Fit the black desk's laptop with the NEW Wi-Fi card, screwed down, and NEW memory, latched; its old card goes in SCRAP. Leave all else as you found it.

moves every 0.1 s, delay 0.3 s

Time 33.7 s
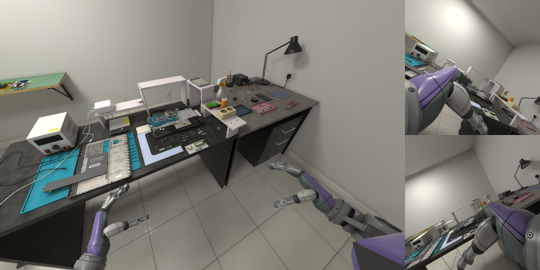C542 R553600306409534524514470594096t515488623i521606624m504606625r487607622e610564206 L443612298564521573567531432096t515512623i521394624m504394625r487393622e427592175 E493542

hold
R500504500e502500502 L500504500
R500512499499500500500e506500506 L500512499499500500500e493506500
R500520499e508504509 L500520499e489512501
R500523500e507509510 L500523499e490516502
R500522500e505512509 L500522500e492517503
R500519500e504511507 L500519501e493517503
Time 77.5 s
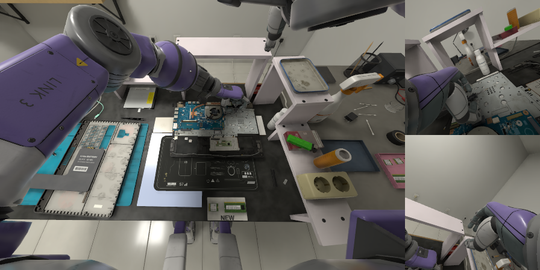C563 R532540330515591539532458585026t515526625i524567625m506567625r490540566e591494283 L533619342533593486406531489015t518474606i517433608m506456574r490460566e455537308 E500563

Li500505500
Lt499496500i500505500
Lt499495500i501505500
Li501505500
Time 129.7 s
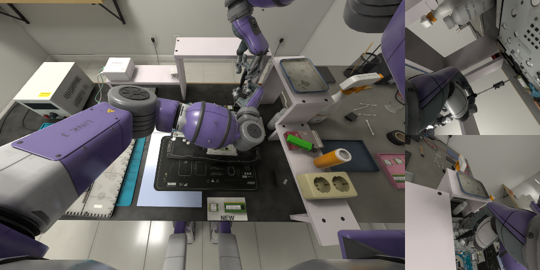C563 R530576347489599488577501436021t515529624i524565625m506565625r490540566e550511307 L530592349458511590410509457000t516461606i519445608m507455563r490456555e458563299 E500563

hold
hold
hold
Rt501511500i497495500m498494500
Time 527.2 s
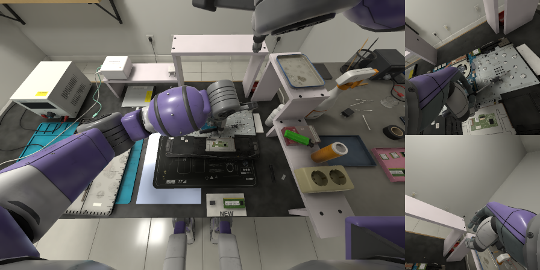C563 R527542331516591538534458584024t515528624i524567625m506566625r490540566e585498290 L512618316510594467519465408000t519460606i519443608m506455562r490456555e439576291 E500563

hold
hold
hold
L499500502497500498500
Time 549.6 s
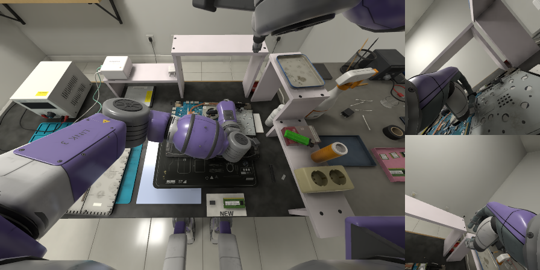C563 R527542331516591538534458584024t515528624i524567625m506566625r490540566e585498290 L519618339490581558501558419000t519460606i519443607m506455562r490456555e452569296 E500563

L500499500500500500500
L500497500501500499500
L500495500
L500494500
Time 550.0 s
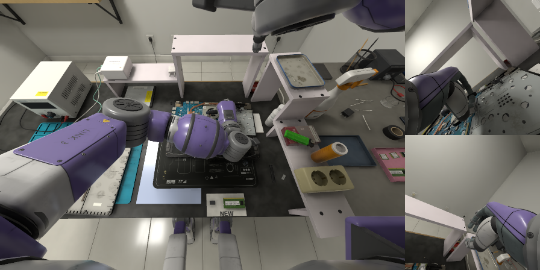C563 R527542331516591538534458584024t515528624i524567625m506566625r490540566e585498290 L518618339489581557500557418000t519460606i519443607m506455562r490456555e452569296 E500563

L500496500
hold
hold
hold
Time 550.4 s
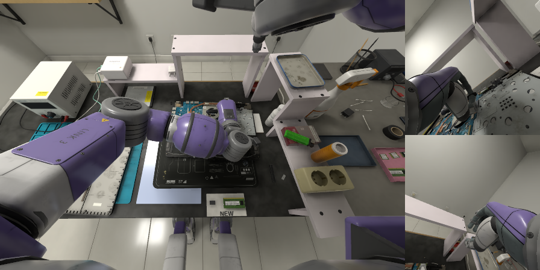C563 R527542331516591538534458584024t515528624i524567625m506566625r490540566e585498290 L519616339490581558501558419000t518460606i519443607m506455562r490456555e452569296 E500563

hold
hold
hold
hold
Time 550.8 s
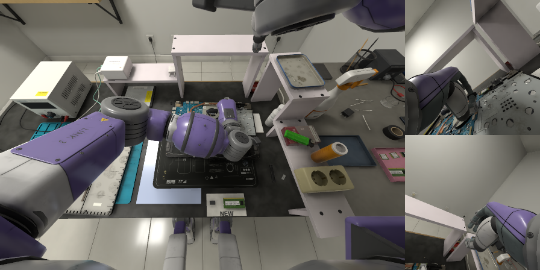C563 R527542331516591538534458584024t515528624i524567625m506566625r490540566e585498290 L519615339490581558501558419000t518460606i519443607m506455562r490456555e451568296 E500563

hold
hold
hold
hold
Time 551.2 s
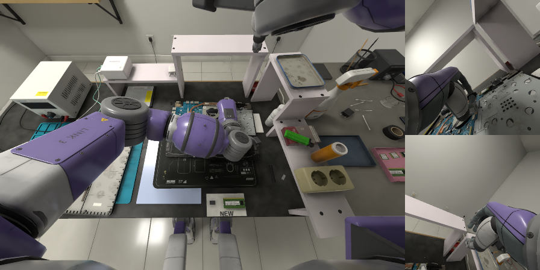C563 R527542331516591538534458584024t515528624i524567625m506566625r490540566e585498290 L519616339490581558501558419000t518460606i519443607m506455562r490456555e451568296 E500563

hold
hold
hold
hold
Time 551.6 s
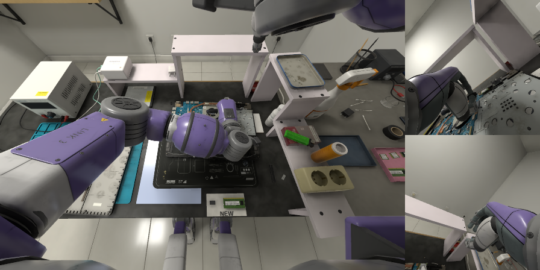C563 R527542331516591538534458584024t515528624i524567625m506566625r490540566e585498290 L519616339490581558501558419000t518460606i519443607m506455562r490456555e451569296 E500563

hold
hold
hold
hold
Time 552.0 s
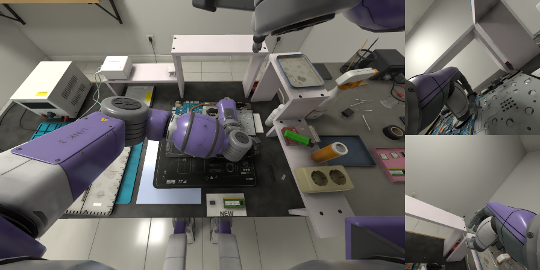C563 R527542331516591538534458584024t515528624i524567625m506566625r490540566e585498290 L519616339490581558501558419000t518460606i519443607m506455562r490456555e451569296 E500563

hold
hold
hold
hold
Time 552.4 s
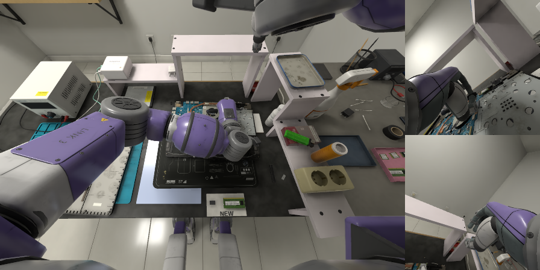C563 R527542331516591538534458584024t515528624i524567625m506566625r490540566e585498290 L519616339490581558501558419000t518460606i519443607m506455562r490456555e451568296 E500563

hold
hold
hold
hold
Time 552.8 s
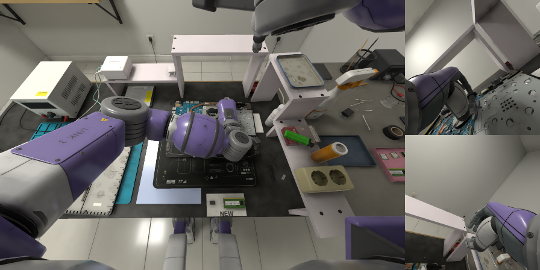C563 R527542331516591538534458584024t515528624i524567625m506566625r490540566e585498290 L519616339490581558501558419000t518460606i519443607m506455562r490456555e451568296 E500563

hold
hold
hold
hold
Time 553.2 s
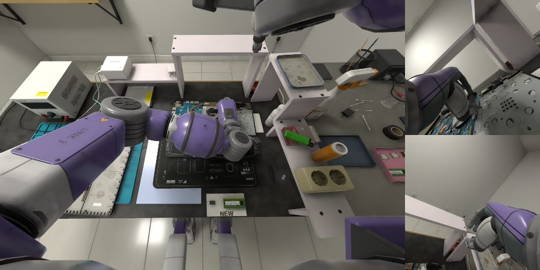C563 R527542331516591538534458584024t515528624i524567625m506566625r490540566e585498290 L519616339490581558501558419000t518460606i519443607m506455562r490456555e451568296 E500563

hold
hold
hold
hold
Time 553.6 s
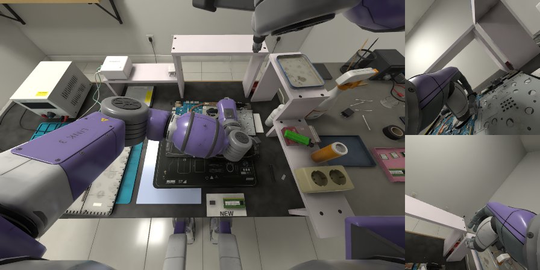C563 R527542331516591538534458584024t515528624i524567625m506566625r490540566e585498290 L519616339490581558501558419000t518460606i519443607m506455562r490456555e451569296 E500563

hold
Lt503476482i507527476
hold
hold
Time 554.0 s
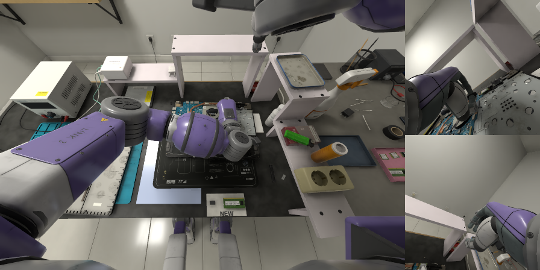C563 R527542331516591538534458584024t515528624i524567625m506566625r490540566e585498290 L519616339490581558501558419000t518460606i519443607m506455562r490456555e451568296 E500563

hold
hold
hold
hold
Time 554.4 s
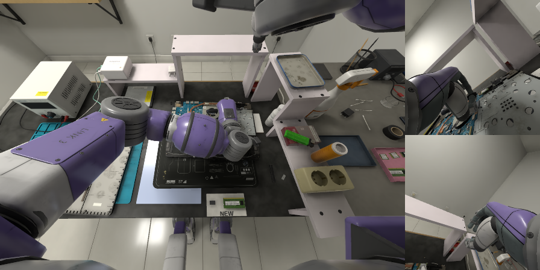C563 R527542331516591538534458584024t515528624i524567625m506566625r490540566e585498290 L519616339490581558501558419000t518460606i519443607m506455562r490456555e451568296 E500563

hold
hold
hold
hold
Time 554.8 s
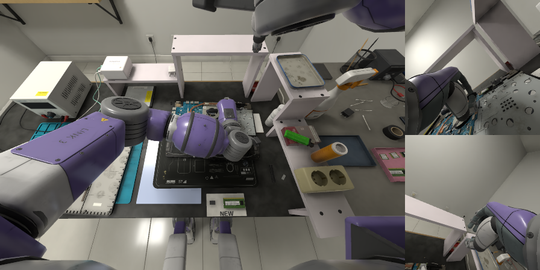C563 R527542331516591538534458584024t515528624i524567625m506566625r490540566e585498290 L519616339490581558501558419000t518460606i519443607m506455562r490456555e451568296 E500563

hold
hold
hold
hold
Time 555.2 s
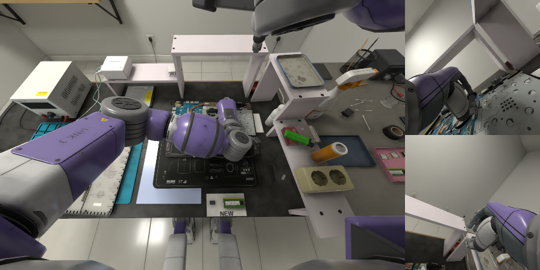C563 R527542331516591538534458584024t515528624i524567625m506566625r490540566e585498290 L519616339490581558501558419000t518460606i519443607m506455562r490456555e451569296 E500563

L500498500
L499496500499500500500
L495494502497500502500e495492505
L491492504494500504500e492488507
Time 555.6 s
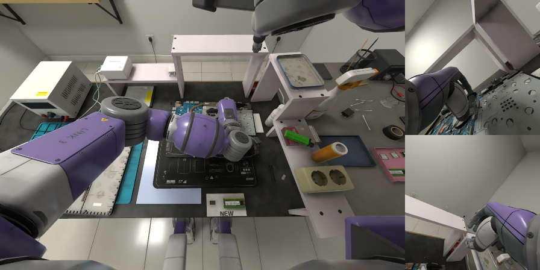C563 R527542331516591538534458584024t515528624i524567625m506566625r490540566e585498290 L519616339490581558501558419000t518460606i519443607m506455562r490456555e451568296 E500563

L487491507492500506500e488487508
L485491508490500506500e487487507
L483490509490500507500e486486507
L484490509490500507500e488485507
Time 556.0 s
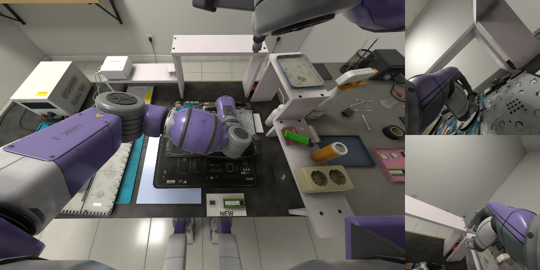C563 R527542331516591538534458584024t515528624i524567625m506566625r490540566e585498290 L516613340487583554499554416000t518460606i519443607m506455562r490456555e449566298 E500563

L485493509490500507500
L487494508491500506500
L491498506494500504500
L495502503497500502500
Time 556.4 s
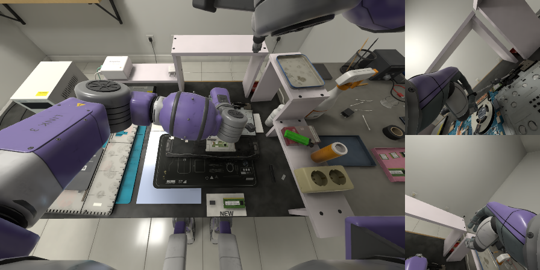C563 R527543331516591538534458584024t515528624i524567625m506566625r490540566e585498290 L509610343478588541494541409000t518460606i519443607m506455562r490456555e444560301 E500563

L498503502
L500503501
L500502500
hold
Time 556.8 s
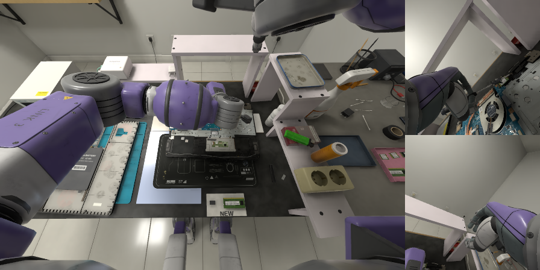C563 R527542331516591538534458584024t515528624i524567625m506566625r490540566e585498290 L505609345473590533491532406000t518460606i519443607m506455562r490456555e441557302 E500563

hold
hold
hold
hold
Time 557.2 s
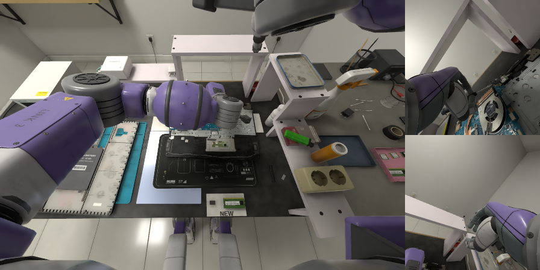C563 R527542331516591538534458584024t515528624i524567625m506566625r490540566e585498290 L505609345472590533491531405000t518460606i519443607m506455562r490456555e441557302 E500563

hold
hold
hold
hold
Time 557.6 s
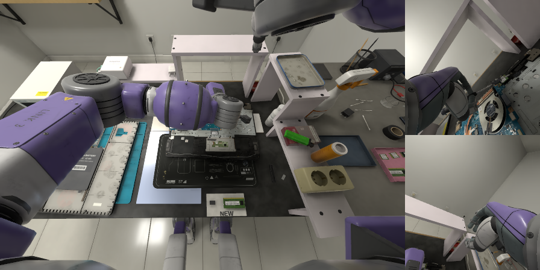C563 R527542331516591538534458584024t515528624i524567625m506566625r490540566e585498290 L505609345472590533492532405000t518460606i519443607m506455562r490456555e441557302 E500563

hold
hold
hold
hold
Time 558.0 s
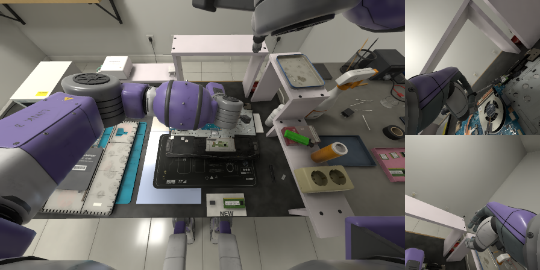C563 R527542331516591538534458584024t515528624i524567625m506566625r490540566e585498290 L505609345472590533492532405000t518460606i519443607m506455562r490456555e441557302 E500563

hold
hold
hold
hold
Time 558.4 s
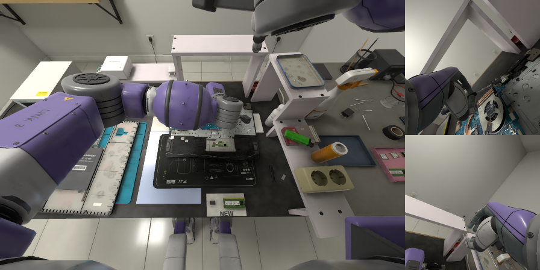C563 R527542331516591538534458584024t515528624i524567625m506566625r490540566e585498290 L505609345472590533492532405000t518460606i519443607m506455562r490456555e441557302 E500563

hold
hold
hold
Lt502476482
